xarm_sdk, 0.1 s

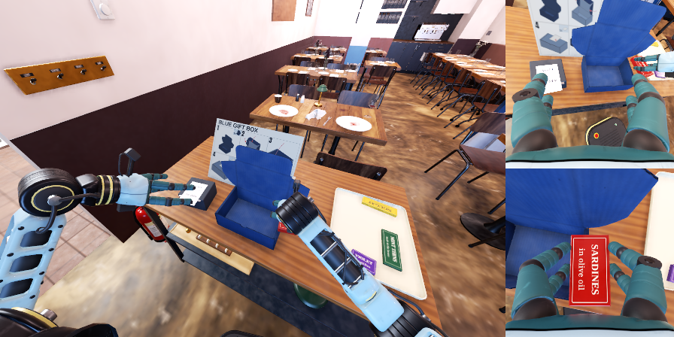R 481 -49 134, 57 -5 -82, -7 -100 1, 50, tips 19 -33 131, 19 33 131, -19 36 131, -19 -36 131. L 407 285 271, 67 -44 -60, -39 -89 22, 112, tips 19 66 131, 19 -66 131, -19 -66 131, -19 66 131. Base. Camera 135 16 620, 74 13 -66, 18 -98 0
right.set_servo_cartesian([480.6, -48.8, 134.5, 179.4, -35.1, -3.7])
right.set_gripper_position(383)
right.move_thumb(18.6, -33.3, 131.1)
right.move_index(18.6, 33.2, 131.2)
right.move_middle(-18.6, 35.7, 131.0)
right.move_ring(-18.6, -35.5, 131.0)
left.set_servo_cartesian([406.6, 285.3, 271.0, 159.7, -50.1, -7.8])
left.set_gripper_position(850)
left.move_thumb(18.5, 66.1, 131.0)
left.move_index(18.6, -66.2, 131.0)
left.move_middle(-18.6, -66.2, 131.0)
left.move_ring(-18.6, 66.2, 131.0)
base.move(0.0, 0.0, 0.0)

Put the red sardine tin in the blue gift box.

right.set_servo_cartesian([499.1, 19.9, 131.8, 179.9, -35.0, 1.0])
right.set_gripper_position(384)
right.move_thumb(18.6, -33.5, 131.1)
right.move_index(18.6, 33.3, 131.5)
right.move_middle(-18.6, 20.7, 129.0)
right.move_ring(-18.6, -20.6, 129.0)
left.set_servo_cartesian([406.4, 285.3, 271.1, 159.7, -50.1, -7.9])
